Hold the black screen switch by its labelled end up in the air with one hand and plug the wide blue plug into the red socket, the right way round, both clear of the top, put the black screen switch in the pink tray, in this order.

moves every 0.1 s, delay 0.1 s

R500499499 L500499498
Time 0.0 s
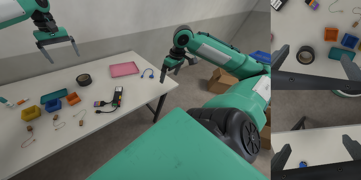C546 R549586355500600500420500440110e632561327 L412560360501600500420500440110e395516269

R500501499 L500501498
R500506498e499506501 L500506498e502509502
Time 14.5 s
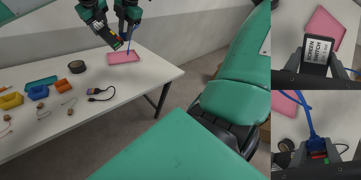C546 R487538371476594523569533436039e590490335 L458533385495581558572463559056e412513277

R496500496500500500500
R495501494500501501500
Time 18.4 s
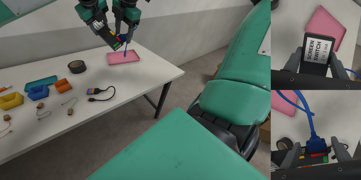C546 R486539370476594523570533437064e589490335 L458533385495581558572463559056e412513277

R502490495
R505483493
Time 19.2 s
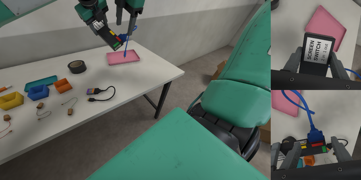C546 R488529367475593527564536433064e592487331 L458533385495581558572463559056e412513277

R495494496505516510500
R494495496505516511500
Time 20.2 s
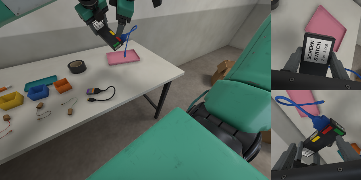C546 R482525365463574556499560420084e595483323 L458533385495581558572463559056e412513277

R491503500502512515500e496500504
R491504499502512516500e495504510
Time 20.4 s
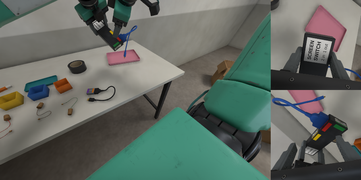C546 R481525365461569561485561422084e595484324 L458533385495581558572463559056e412513277

R491504499503512516500e494505511
R492504499503511516500e493501507
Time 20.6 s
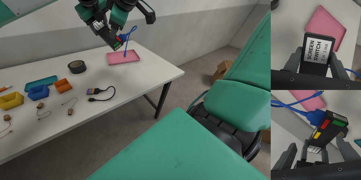C546 R479526365459563566471559425084e594484325 L458533385495581558572463559056e412513277

R492503499502510517500
R492503498502510517500
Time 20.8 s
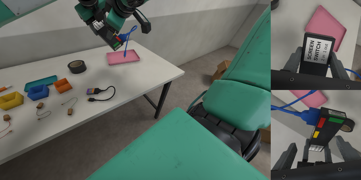C546 R477527365458557570457556429084e593484326 L458533385495581558572463559056e412513277

R492505499502510517500e489506515
R492505499502508516500e490512521
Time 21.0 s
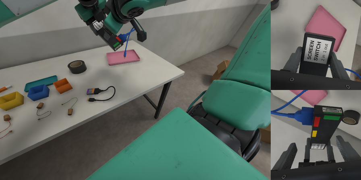C546 R475528365456551574445551433084e591484327 L458533385495581558572463559056e412513277

R493503500501506514500e491509516
R494503500501505511500
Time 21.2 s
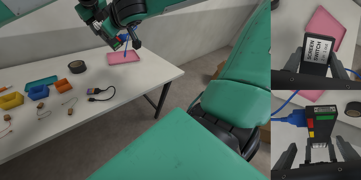C546 R474530365455545578435544438084e589486331 L458533385495581558572463559056e412513277

R495505502501503507500
R494509507501501503500
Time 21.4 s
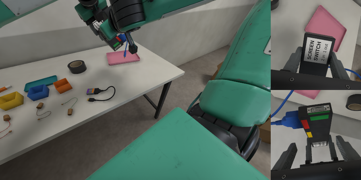C546 R472531366455540580429538441084e587486333 L458533385495581558572463559056e412513277

R492514513
R492515513
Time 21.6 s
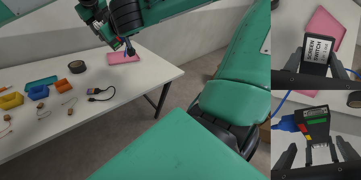C546 R471532367455539580428537441084e585487335 L458533385495581558572463559056e412513277

R495511509
R497505504
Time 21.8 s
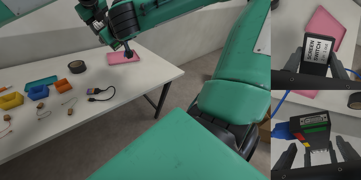C546 R469536370455539580428537441084e583488337 L458533385495581558572463559056e412513277

hold
hold
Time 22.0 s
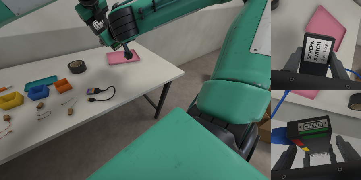C546 R469538372455539580428537441084e582488338 L458533385495581558572463559056e412513277

R500499498500500500460
R500499498500500500460
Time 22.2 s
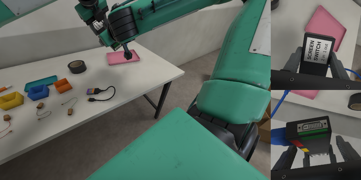C546 R469538372455539580428537441084e582488338 L458533385495581558572463559056e412513277

R500499499500500500460
R500499499500500500460
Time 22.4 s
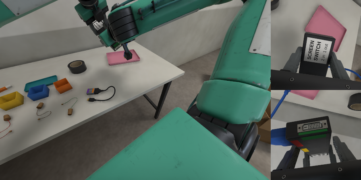C546 R469538372455539580428537441061e582488338 L458533385495581558572463559056e412513277

R500499498500500500490
R500499498500500500490
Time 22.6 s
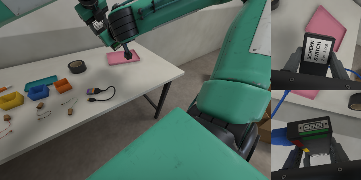C546 R469538372455539580428537441056e582489338 L458533385495581558572463559056e412513277

R499499498500500500490
hold
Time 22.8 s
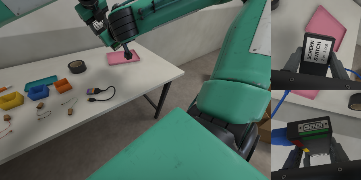C546 R469538372455539580428536441056e582489338 L458533385495581558572463559056e412513277

hold
hold
L500499498500500499523
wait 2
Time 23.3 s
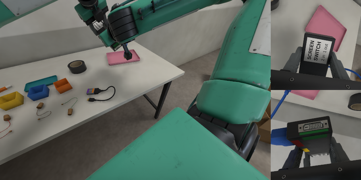C546 R469538372455539580427537442056e582488338 L458533385495581558572463558056e412513277

hold
hold
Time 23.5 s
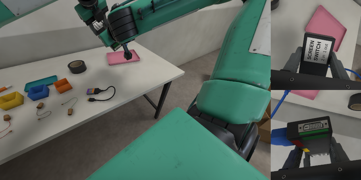C546 R469538372455539580428537441056e582488338 L458533385495581558572463558066e412513277

hold
L500498499
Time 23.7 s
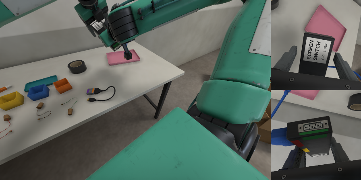C546 R469538372455539580428536441056e582488338 L458533385496582558572462558079e412513277

L500497499
L500495497
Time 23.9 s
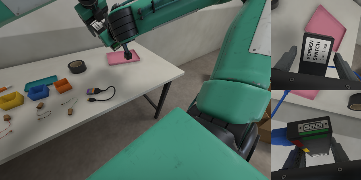C546 R469538372455539580428536441056e582489338 L458533385496582558572462558079e412513277

L500493496
L500488493
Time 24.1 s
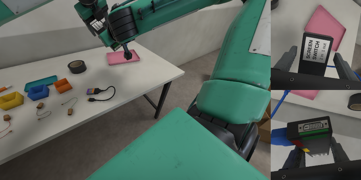C546 R469538372455539580428536441056e582489338 L458532384496582558572462558079e412512277

L500481490
R501498501 L498475487
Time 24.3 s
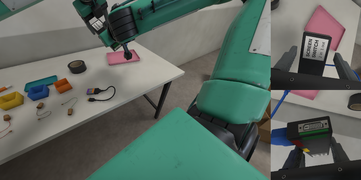C546 R469538372455539580428536441056e582489338 L458529383496582558572462558079e412512277

R503498507499501500500 L496471486
R507499517497502501500 L493470486e500486491
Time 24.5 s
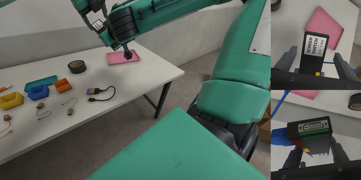C546 R469538373455539580428536441056e582489338 L458524381496581558572462558079e412509275

R511501529494504502500 L491470488e500486491
R514501540492506502500 L492475490e499491492
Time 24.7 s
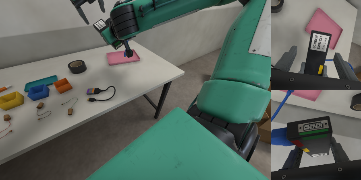C546 R470538378456542580426534442056e584490339 L456517378496581558572462558079e412506273

R516502548490507503500 L494482492501499500500
R518502551490507503500 L496491495
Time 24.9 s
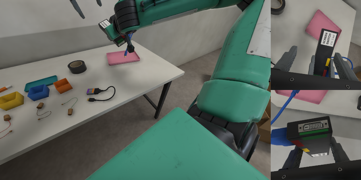C546 R473539387459547578423528443056e586493340 L454513377496581558572462558079e411503272

R519501552490507503500 L498495497500500500500
R519501552490508503500e501513510
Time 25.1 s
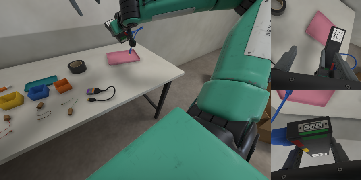C546 R477540399462552577419522445056e588496342 L454511376495581558571462559079e411503271

R518501551490508503500e496512511
R518501551491509502500e492509511
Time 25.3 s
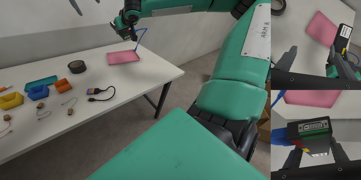C546 R480540410465558574416516448056e589499343 L454511376496581558572462559079e411502271

R519500552491509502500
R518500550491509502500
